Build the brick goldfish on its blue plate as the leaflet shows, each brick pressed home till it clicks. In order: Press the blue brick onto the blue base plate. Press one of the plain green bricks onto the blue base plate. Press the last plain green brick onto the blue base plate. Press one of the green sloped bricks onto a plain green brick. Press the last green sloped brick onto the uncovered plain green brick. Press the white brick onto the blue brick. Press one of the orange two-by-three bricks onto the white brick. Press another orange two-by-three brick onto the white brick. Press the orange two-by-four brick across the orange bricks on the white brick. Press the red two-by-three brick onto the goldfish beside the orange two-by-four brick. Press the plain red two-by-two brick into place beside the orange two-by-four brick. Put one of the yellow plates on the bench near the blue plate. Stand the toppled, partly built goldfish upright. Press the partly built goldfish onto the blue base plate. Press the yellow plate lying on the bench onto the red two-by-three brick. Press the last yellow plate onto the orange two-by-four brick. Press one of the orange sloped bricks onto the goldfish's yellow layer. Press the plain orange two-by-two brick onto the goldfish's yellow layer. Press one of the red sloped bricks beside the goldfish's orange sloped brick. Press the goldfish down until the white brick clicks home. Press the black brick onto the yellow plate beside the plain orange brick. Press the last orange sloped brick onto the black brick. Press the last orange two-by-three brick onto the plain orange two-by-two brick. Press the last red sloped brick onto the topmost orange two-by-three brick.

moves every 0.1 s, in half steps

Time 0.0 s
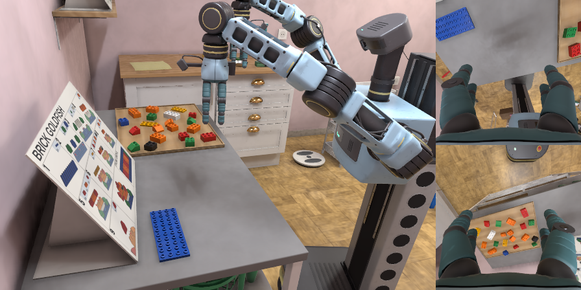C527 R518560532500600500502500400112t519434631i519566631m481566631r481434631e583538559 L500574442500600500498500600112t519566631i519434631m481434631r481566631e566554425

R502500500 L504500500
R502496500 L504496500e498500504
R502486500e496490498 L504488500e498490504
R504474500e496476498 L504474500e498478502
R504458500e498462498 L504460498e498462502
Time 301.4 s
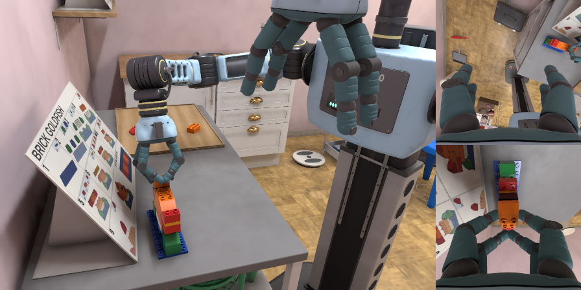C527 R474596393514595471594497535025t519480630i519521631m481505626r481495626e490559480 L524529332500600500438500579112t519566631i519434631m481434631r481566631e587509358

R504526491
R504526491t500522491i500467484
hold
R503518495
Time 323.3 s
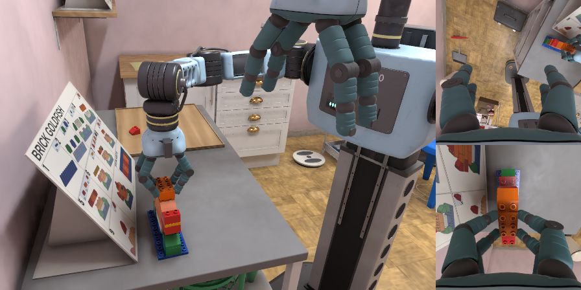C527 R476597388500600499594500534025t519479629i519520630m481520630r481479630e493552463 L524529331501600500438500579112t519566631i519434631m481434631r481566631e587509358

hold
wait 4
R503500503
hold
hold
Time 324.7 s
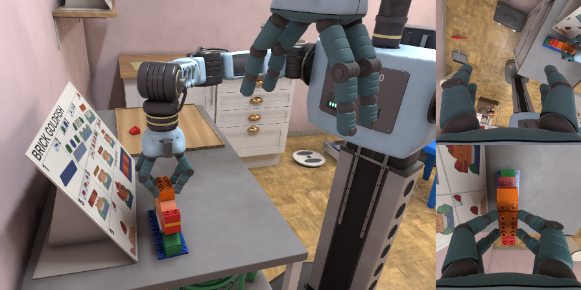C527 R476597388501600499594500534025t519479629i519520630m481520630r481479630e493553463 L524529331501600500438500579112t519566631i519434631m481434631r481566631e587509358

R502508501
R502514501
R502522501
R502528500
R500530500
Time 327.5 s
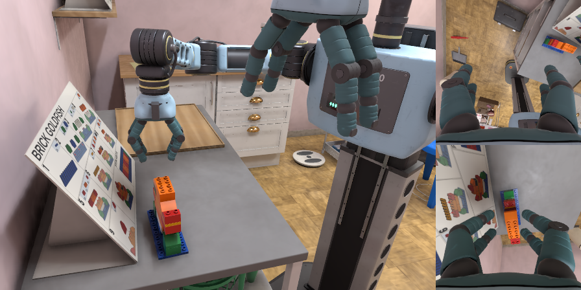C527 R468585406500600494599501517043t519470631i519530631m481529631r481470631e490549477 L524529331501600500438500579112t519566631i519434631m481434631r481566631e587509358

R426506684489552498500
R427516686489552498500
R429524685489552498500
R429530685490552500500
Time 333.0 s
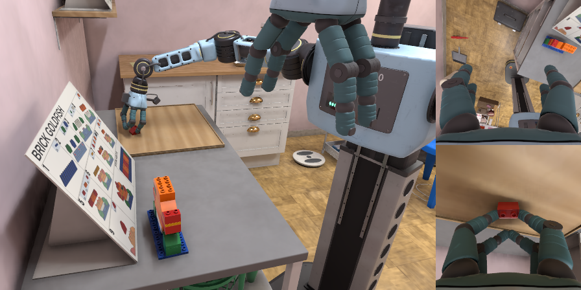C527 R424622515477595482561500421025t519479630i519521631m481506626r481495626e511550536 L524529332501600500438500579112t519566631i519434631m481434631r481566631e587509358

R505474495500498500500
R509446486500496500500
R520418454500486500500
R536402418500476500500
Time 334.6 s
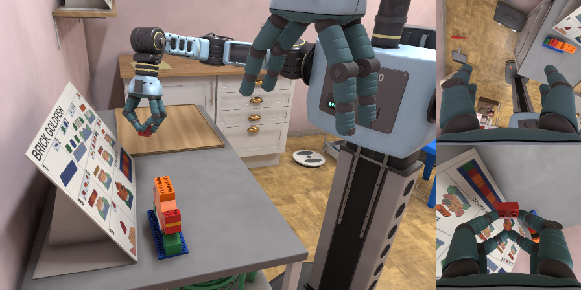C527 R455588438495596471599500484025t519480630i519521631m481505626r481495626e498552520 L524529332501600500438500579112t519566631i519434631m481434631r481566631e587509358

R575472328500452500500
R575474328498450500500
R575478330498450500500e466496356
R574482333498452500500
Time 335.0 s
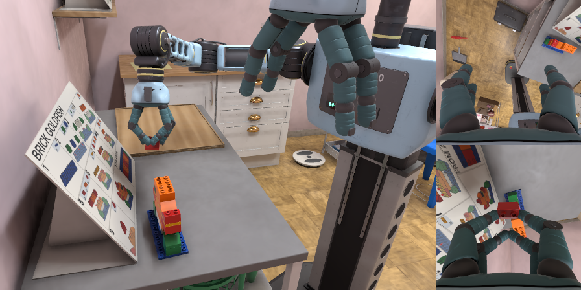C527 R466584411503596471599500510025t519480630i519521631m481505626r481495626e491553499 L524529332501600500438501579112t519566631i519434631m481434631r481566631e587509358

R570488344498456500500
R562494362498460500500
R551504393498470500500
R535510424498478500500
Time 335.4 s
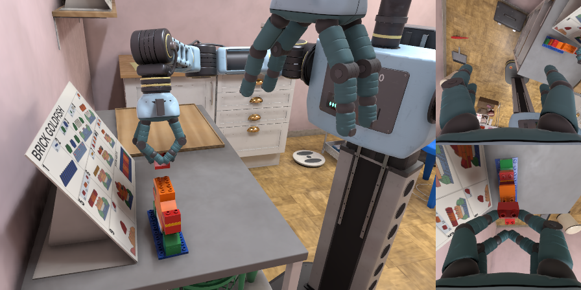C527 R475584391510596472595499531025t519480630i519521631m481505626r481495626e490552479 L524529331501600500438500579112t519566631i519434631m481434631r481566631e587509358

R520510456
hold
hold
hold
hold
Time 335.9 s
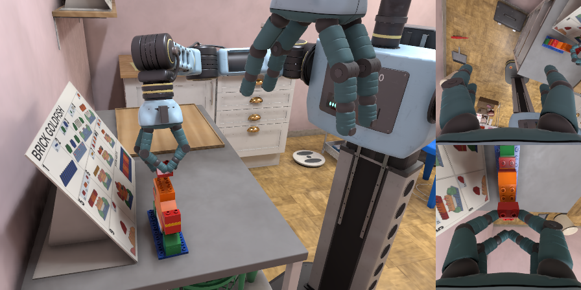C527 R477585387511595472594500534025t519480630i519521631m481505626r481495626e490552474 L524529331501600500438500579112t519566631i519434631m481434631r481566631e587509358

hold
hold
R503500503
hold
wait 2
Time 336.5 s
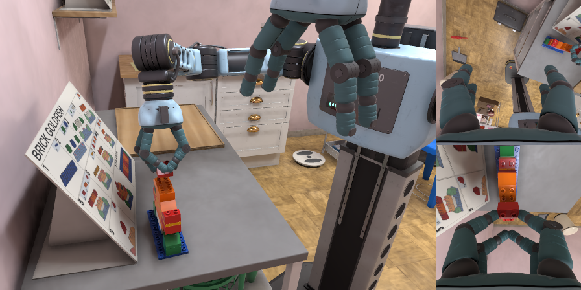C527 R477585387510595472594500534025t519480630i519521631m481505626r481495626e490552474 L524529331501600500438500579112t519566631i519434631m481434631r481566631e587509358

R502498501
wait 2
R502514500502498500500
R501528498504498499500
R501534498
R502528500504498499500
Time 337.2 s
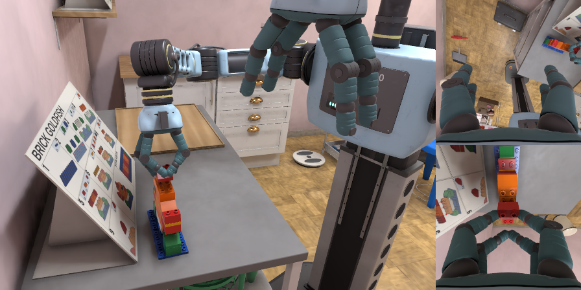C527 R477588387511596474594499535025t519480630i519521631m481505626r481495626e490553473 L524529331501600500438500579112t519566631i519434631m481434631r481566631e587509358

R502518501
hold
hold
Ri500467483
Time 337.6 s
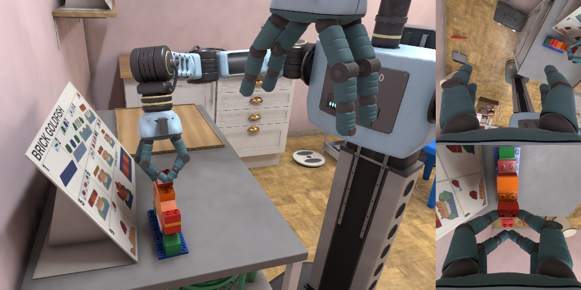C527 R477591387512596475594498535025t519480630i519521631m481505626r481495626e491554473 L524529331501600500438500579112t519566631i519434631m481434631r481566631e587509358

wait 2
R502500500496502501500
R502502500
R502504500496502499500
R502504501
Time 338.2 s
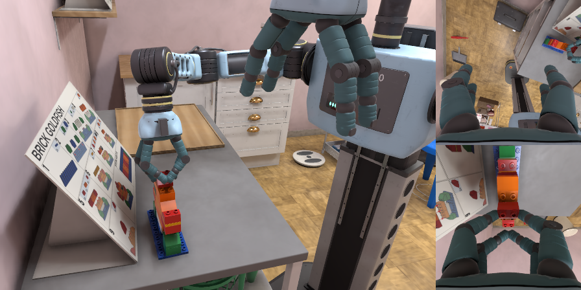C527 R477591386511596473594499535025t519480630i519521631m481505626r481495626e490554474 L524529331501600500438500579112t519566631i519434631m481434631r481566631e587509358

R502506501
R502508501
R502514500
R501520498
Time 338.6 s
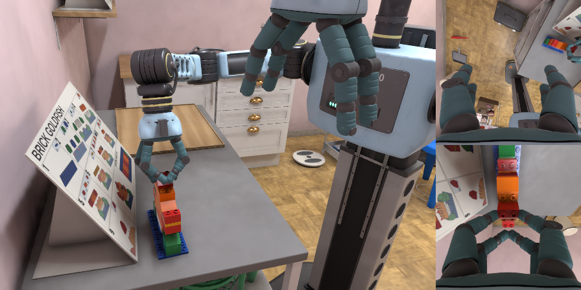C527 R477592387512595472594498534025t519479630i519521631m481505626r481495626e490555474 L524529332500600500438500579112t519566631i519434631m481434631r481566631e587509358

R501524498
R501526496
R501522498
hold
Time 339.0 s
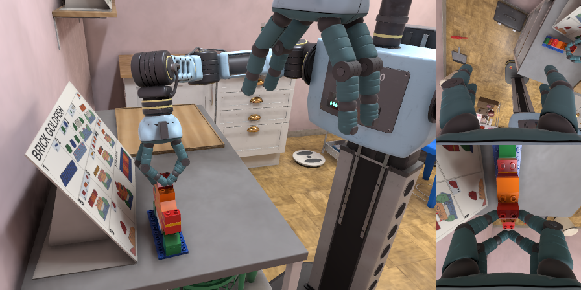C527 R477593386511595472594499534025t518480630i519520630m481505626r481495626e491555474 L525529332500600500438500579112t519566631i519434631m481434631r481566631e587509358

R501514498
R502506500
R502502501
R502500501
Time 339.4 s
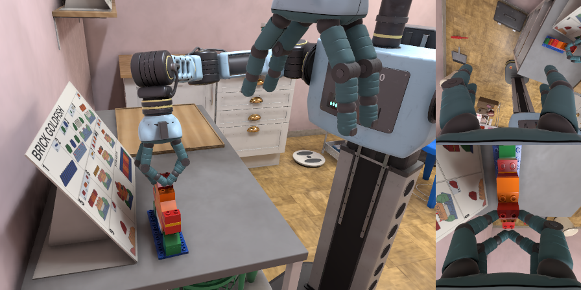C527 R477592386511596473594499534025t518480630i519521630m481505626r481495626e491555473 L524529332500600500438500579112t519566631i519434631m481434631r481566631e587509358

R502500501
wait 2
Rt500516494i500475490m500489494r500511494
R502500500t500506498i500491497m500496498r500504498
R502498500t500499500i500501500m500501500r500499500
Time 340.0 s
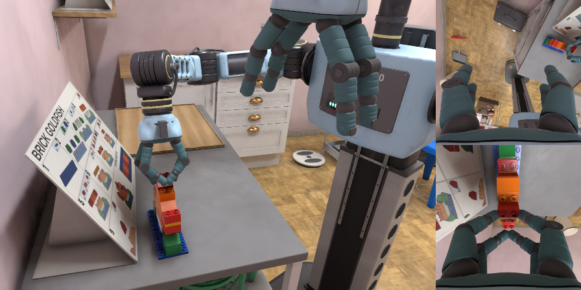C527 R476592386512595473594498534026t519479630i519521631m481506626r481494626e491555474 L524529332501600500438500579112t519566631i519434631m481434631r481566631e587509358

Rt500497500i500503500m500503500r500497500
R502490501t500495500i500504500m500505500r500495500
R502478501t500482501i500517500m500524504r500476504
R503454503t500485501m500526505r500474505
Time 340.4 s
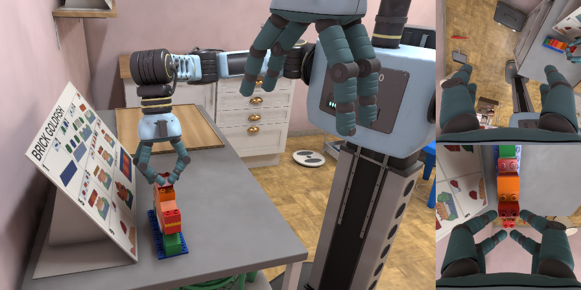C527 R476591386512595473594498534040t519472630i519528631m481513627r481487627e490555474 L524529331501600500438500579112t519566631i519434631m481434631r481566631e587509358

R501432514t500490501i500510500m500523504r500477504
R494414553t500498500r500487501
R488410595m500507500r500493500
R481422630
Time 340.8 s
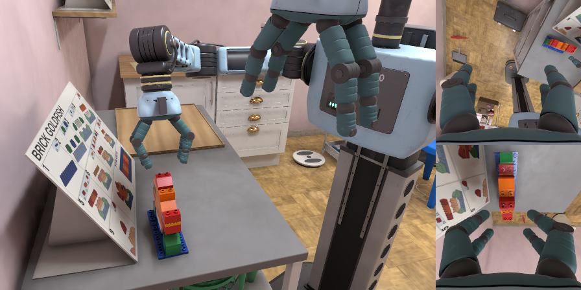C527 R475580392511595472594499534059t519462631i519538631m481536631r481464631e490550478 L524529331501600500438500579112t519566631i519434631m481434631r481566631e587509358

R479444638r500498500
R482474617m500501500
R489500585
R495510548
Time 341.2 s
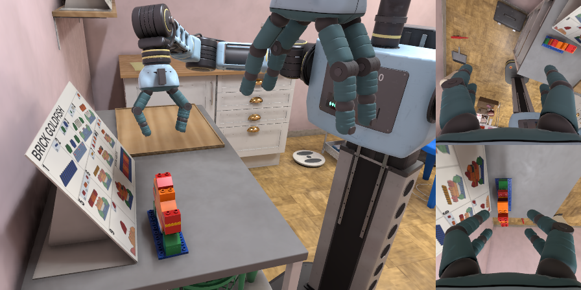C527 R472574411511595472594499534059t519462631i519538631m481537631r481463631e490549493 L524529332501600500438500579112t519566631i519434631m481434631r481566631e587509358

hold
hold
hold
hold
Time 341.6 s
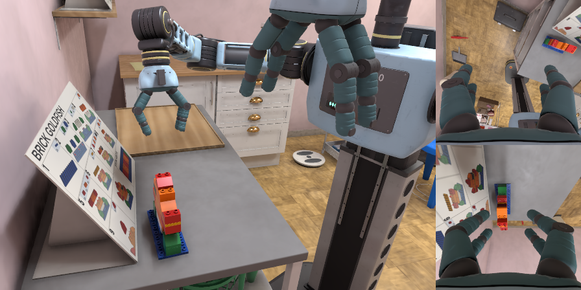C527 R472575413512595472594498534059t519462631i519538631m481538631r481463631e490550496 L524529331501600500438500579112t519566631i519434631m481434631r481566631e587509358

hold
R504498501
hold
hold
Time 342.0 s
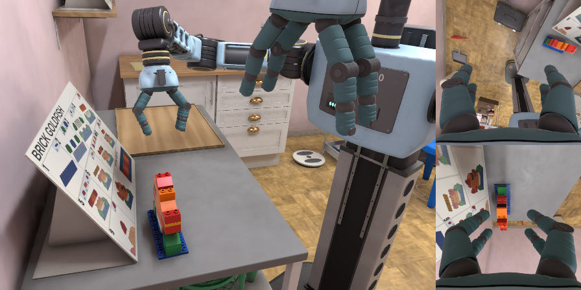C527 R472575414512595472594498534059t519462631i519538631m481538631r481463631e490550496 L524529332501600500438500579112t519566631i519434631m481434631r481566631e587509358

hold
hold
hold
hold
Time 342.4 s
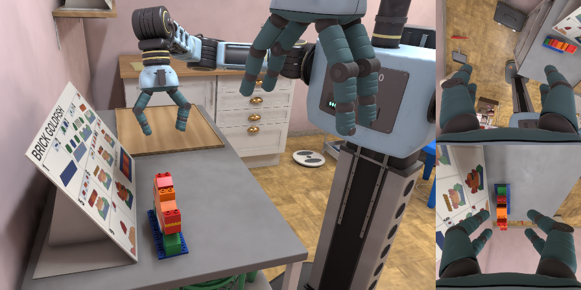C527 R472575414512595472594498534059t519462631i519538631m481538631r481463631e490550496 L524529332501600500438500579112t519566631i519434631m481434631r481566631e587509358

done
